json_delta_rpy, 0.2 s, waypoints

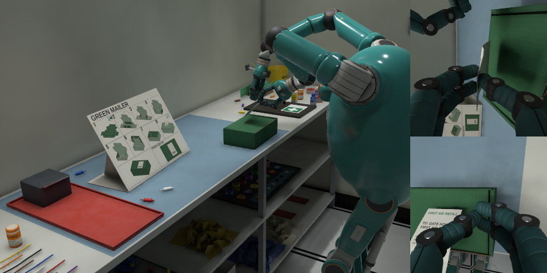R 571 -207 167, 21 23 -95, 4 -97 -22, 0, tips 0 -4 144, 12 4 146, -12 4 146. L 487 -124 174, 85 0 -53, -53 -1 -85, 0, tips 0 6 145, 12 -7 146, -12 -7 147. Base. Camera -324 1592 709, 51 -79 -34, -85 -53 -4

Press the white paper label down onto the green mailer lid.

{"right": {"position": {"x": -3.2, "y": 44.9, "z": -16.4}, "rotation": {"roll": -5.6, "pitch": 6.5, "yaw": -1.3}, "thumb": {"thumb_x": 0.0, "thumb_y": 0.4, "thumb_z": -0.6}, "index": {"index_x": 0.0, "index_y": 0.0, "index_z": -0.8}, "middle": {"middle_x": 0.0, "middle_y": -0.3, "middle_z": -0.6}}, "left": {"position": {"x": 0.9, "y": 4.9, "z": -23.5}, "rotation": {"roll": -0.3, "pitch": -3.2, "yaw": 0.0}, "thumb": {"thumb_x": 0.0, "thumb_y": -6.2, "thumb_z": -2.4}, "index": {"index_x": 0.0, "index_y": 7.8, "index_z": -3.8}, "middle": {"middle_x": 0.0, "middle_y": 7.5, "middle_z": -3.3}}, "base": {"forward": 0.2, "left": -0.2, "turn_left": 0.0}}
